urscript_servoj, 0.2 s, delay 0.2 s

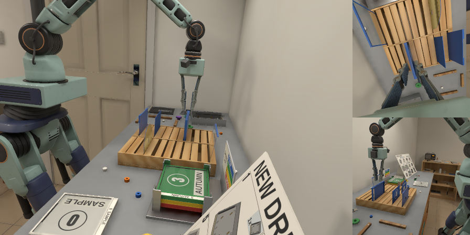R joints -10 39 -1 88 1 53 -82, 574 98 977, 0 0 -100, -100 -2 0, 21. Torso joints 411. Base. Camera 628 -742 1178, -11 95 -29, 99 14 7
servoj([-0.1817, 0.6886, -0.0088, 1.5326, 0.0123, 0.9246, -1.4234])
rq_move(216)
set_torso([0.411])
set_base([0.000, 0.000, 0.0000])

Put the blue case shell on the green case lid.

servoj([-0.1785, 0.7201, -0.0054, 1.5387, 0.0137, 0.8861, -1.4207])
